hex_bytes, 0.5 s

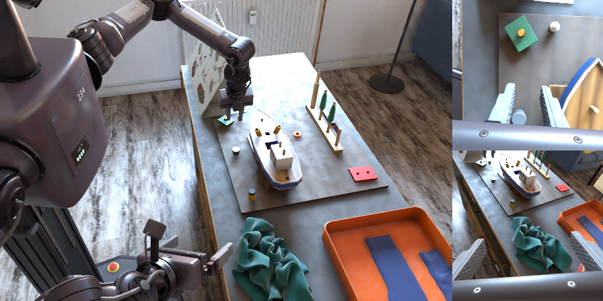R -56 623 384, 42 52 75, 91 -28 -31, 110. L 22 823 1031, -3 98 21, 99 0 17, 32. Base. Camera 945, -1 69 72, 100 1 0

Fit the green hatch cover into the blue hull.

8008008008008008000009CA74F9536F0B3EAD2B47800800800
